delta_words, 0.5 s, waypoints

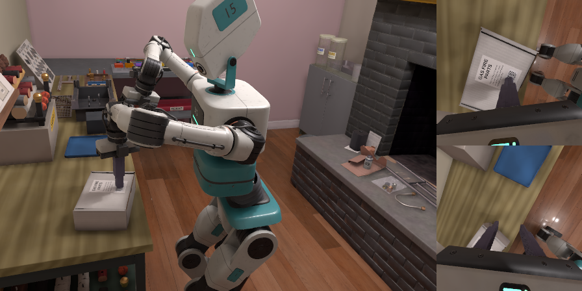R -302 548 1237, -34 94 -3, 77 30 57, 60. L -289 651 1026, -3 100 0, 81 2 59, 0. Base. Camera 1559, 3 43 90, 100 -7 0

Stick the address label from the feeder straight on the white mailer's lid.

R right 0 L left 8 up 60 near 80 tipaway 5 ccw 14 tipright 1 open 40 B500500500
